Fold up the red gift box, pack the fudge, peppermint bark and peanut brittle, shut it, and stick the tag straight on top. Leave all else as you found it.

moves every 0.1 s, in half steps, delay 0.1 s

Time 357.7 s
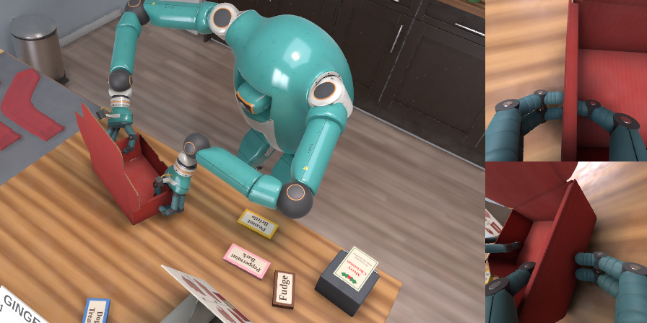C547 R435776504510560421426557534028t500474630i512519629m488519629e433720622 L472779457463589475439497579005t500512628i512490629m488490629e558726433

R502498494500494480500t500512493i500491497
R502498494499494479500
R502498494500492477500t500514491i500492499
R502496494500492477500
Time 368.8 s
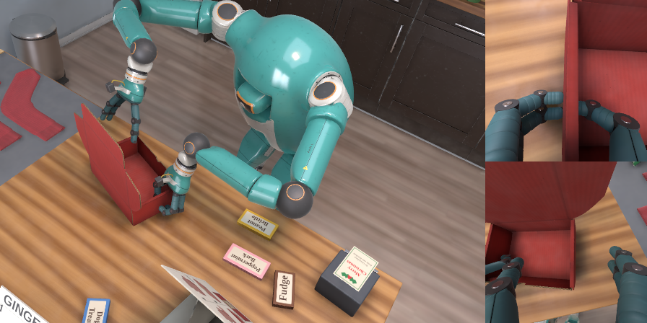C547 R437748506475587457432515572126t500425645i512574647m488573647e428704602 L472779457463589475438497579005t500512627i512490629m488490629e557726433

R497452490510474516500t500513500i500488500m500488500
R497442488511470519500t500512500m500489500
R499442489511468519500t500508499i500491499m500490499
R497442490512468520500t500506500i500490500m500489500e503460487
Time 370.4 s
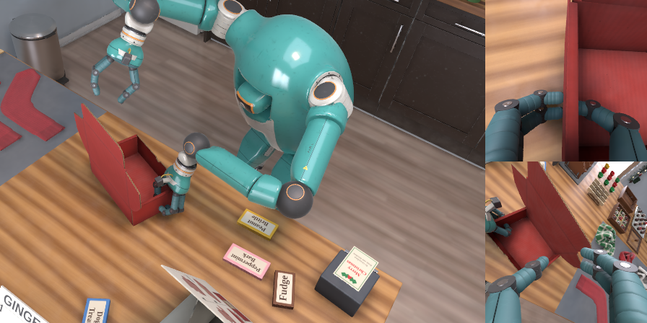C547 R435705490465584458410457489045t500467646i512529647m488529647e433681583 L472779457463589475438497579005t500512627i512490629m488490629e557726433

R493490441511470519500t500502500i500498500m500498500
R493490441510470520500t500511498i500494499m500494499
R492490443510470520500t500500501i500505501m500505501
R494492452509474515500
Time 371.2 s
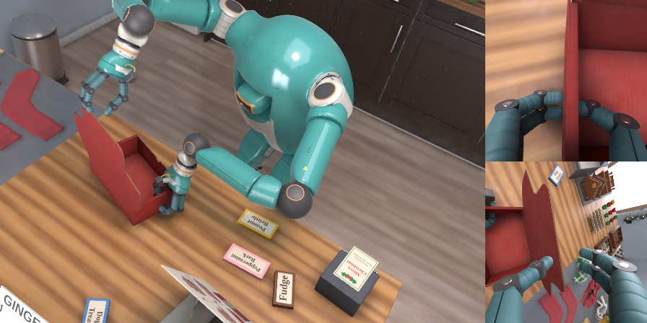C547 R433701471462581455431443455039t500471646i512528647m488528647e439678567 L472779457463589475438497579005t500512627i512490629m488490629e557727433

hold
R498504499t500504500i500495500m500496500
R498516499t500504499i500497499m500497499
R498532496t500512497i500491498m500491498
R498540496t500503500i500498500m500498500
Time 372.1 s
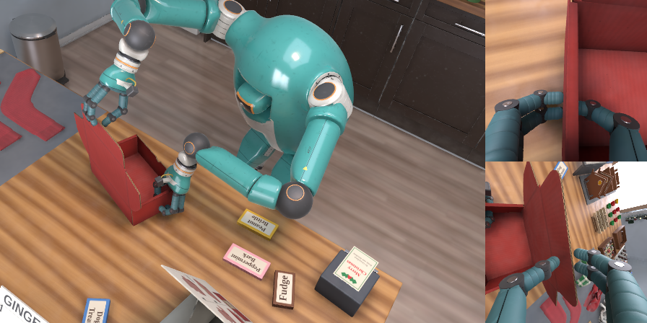C547 R433712471462581455431443455023t500480644i512520646m488520646e437683567 L472779457463589475438497579005t500512627i512490629m488490629e557727433

hold
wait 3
Rt500505500i500496500m500496500
Rt500506500i500495500
Rt500506500m500495500
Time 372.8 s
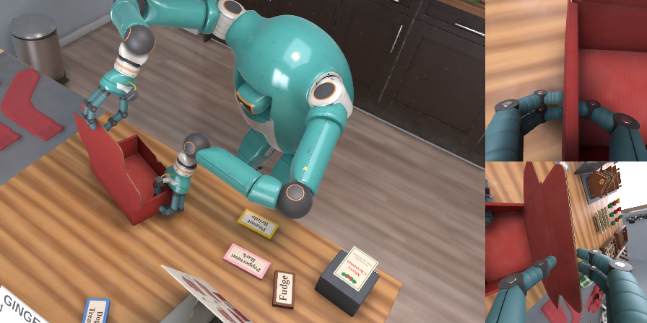C547 R433714470462581455431443455027t500477646i512522647m488522646e436684567 L472779457463589475438497579005t500512627i512490629m488490629e557727433

Rt500506500i500495500m500495500
Rt500506500i500495500m500495500
Rt500506500i500495500m500495500
Rt500506500i500495500m500495500
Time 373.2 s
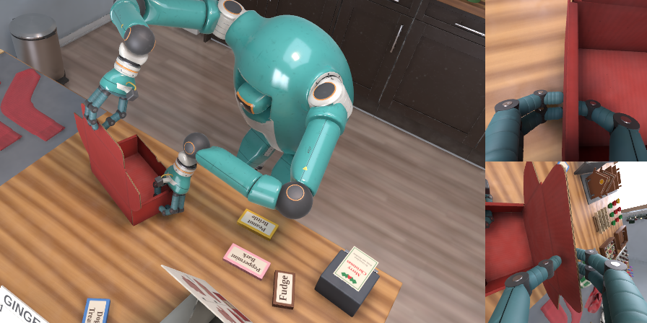C547 R433714470462581455431443455014t500485646i512516647m488516646e436684567 L472779457463589475438497579005t500512627i512490629m488490629e557727433

Rt500506500i500495500m500495500
Rt500506500i500495500m500495500
Rt500501500i500499500m500498500
Rt500506497i500495498m500496498
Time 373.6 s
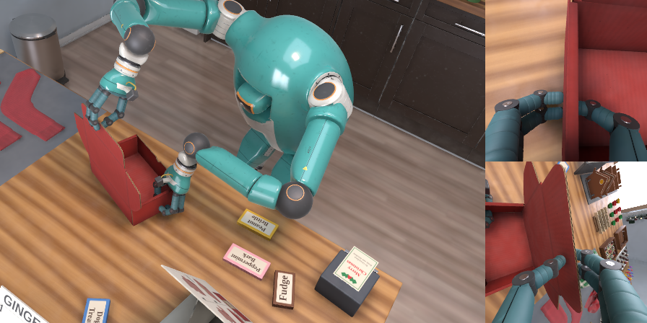C547 R433714470462581455431443455004t500491647i512512647m488512647e436684567 L472779457463589475438497579005t500512627i512490629m488490629e557727433

Rt500512493i500491495m500491495
R500504500499500502500t500517491i500487494m500488494e499496504
R508504506491502511500e495496516
R517506514483504522500e491500524
R522508517479504527500
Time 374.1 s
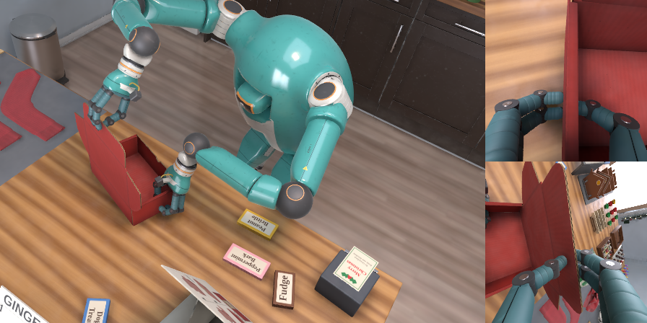C547 R434714471458577452434438458001t500493645i512510646m488511646e436684569 L472779457463589475438497579005t500512627i512490629m488490629e557727433

R522510517479504527500t500514493m500488495
R513510510481504521500
R503510502485504519500
R498512499485504519500
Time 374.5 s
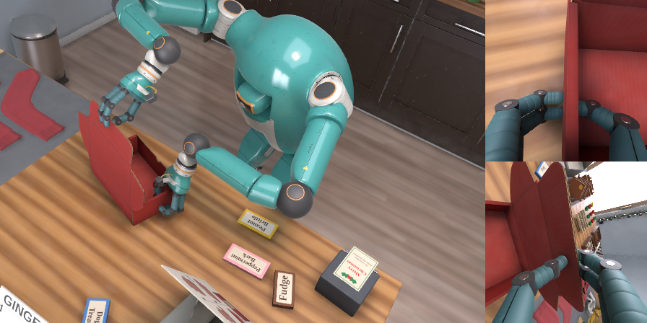C547 R438715474444560443446421471001t500493645i512511646m488512646e434686573 L472779457463589475438497579005t500512627i512490629m488490629e557726433

R497516498485504519500
R494524495483504522500
R491536493480506525500t500512495i500485494m500484494e497530490
R486546489481506524500
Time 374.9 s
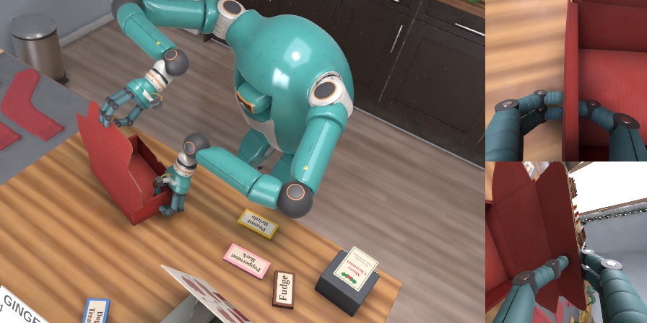C547 R438716474434543438459411483001t500496643i512513647m488514647e434689572 L472779457463589475438497579005t500512628i512490629m488490629e557726433

R483554486484504520500t500508497i500483493m500481492
R480560484486504517500
R480560484490504515500t500503499m500480491
R486542489495502509500
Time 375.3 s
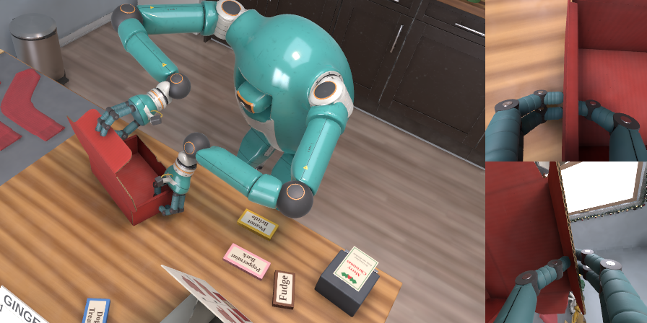C547 R435724471427523436473404496000t500498643i512511647m488514647e433698570 L472779457463589475438497579005t500512627i512490629m488490629e557726433

Rt500506497
Rt500508495i500488494m500483492
hold
Rt500507497i500491496m500487495
Rt500502499i500497499m500496498
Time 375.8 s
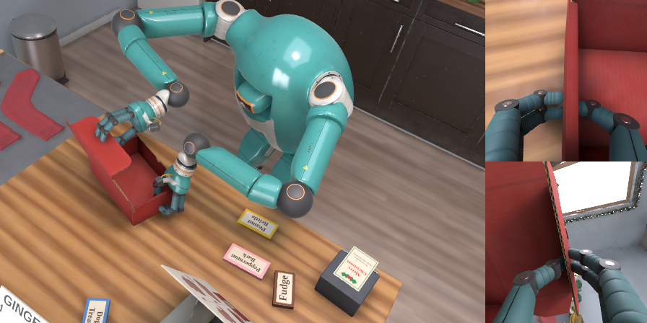C547 R434727471426520436476403498000t500496644i512510646m488513647e434701569 L472779457463589475438497579005t500512627i512490629m488490629e557726433

Rt500499500i500501500m500501500
R495510496501502498500t500498500i500502500m500502500
Rt500496501i500503500m500502500
R494508498t500495501i500503500m500503500
Rt500485501i500511500m500510499
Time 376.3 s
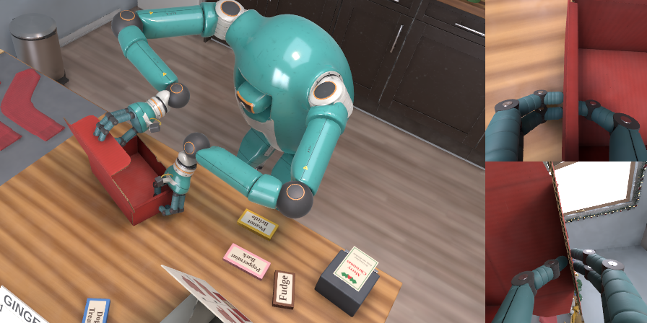C547 R434727471426519436476403499006t500493644i512515647m488518647e434702568 L472779457463589475438497579005t500512628i512490629m488490629e557726433

Rt500482501i500516499m500514498
Rt500484501i500515499m500514498
Ri500505500m500506500
R500502500t500494500i500499500
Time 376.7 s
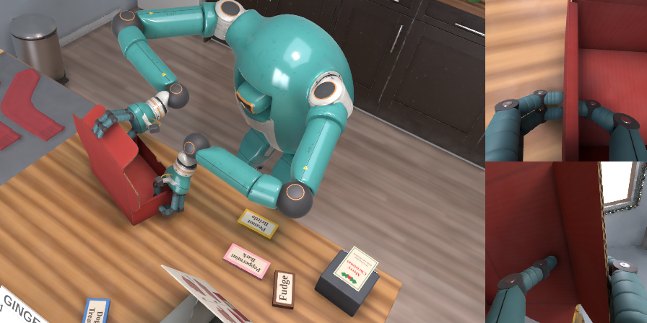C547 R434728471426520436475403498037t500476645i512530646m488532646e434702568 L472779457463589475438497579005t500512627i512490629m488490629e557726433

R517496514i500497500e500490500
R533488529t500504499e499486502
R541484535t500507498i500497499m500497499e499488502
R540486534t500508498m500496499
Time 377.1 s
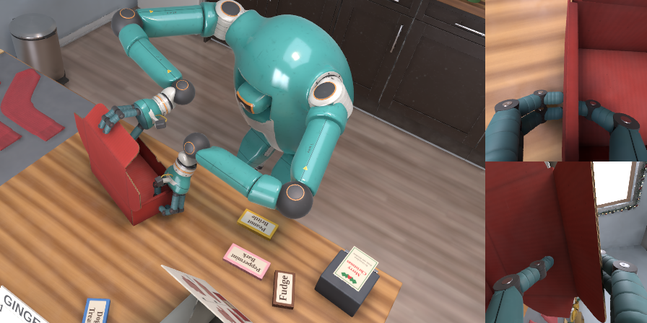C547 R439726475426520436475403498038t500474645i512527646m488531647e434700568 L472779457463589475438497579005t500512627i512490629m488490629e557726433

R524490519t500508498i500496499m500495499
Rt500504499i500495499m500495499
R498502499t500493502i500500501m500498501
Ri500502501
